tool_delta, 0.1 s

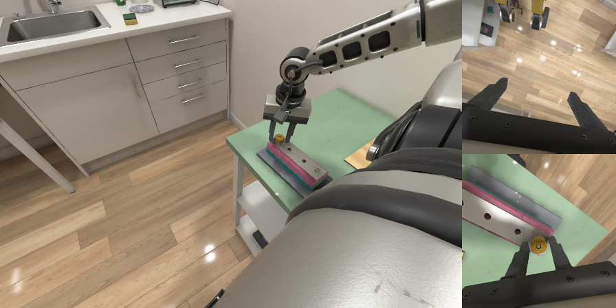R 141 414 430, 0 100 0, -98 0 20, 36. L -355 126 23, 0 100 0, -74 0 -67, 110. Base. Head -42 49. Camera 489, 0 75 66, 100 0 0

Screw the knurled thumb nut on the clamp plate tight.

R500500500500500477464 L500500500 B500500500
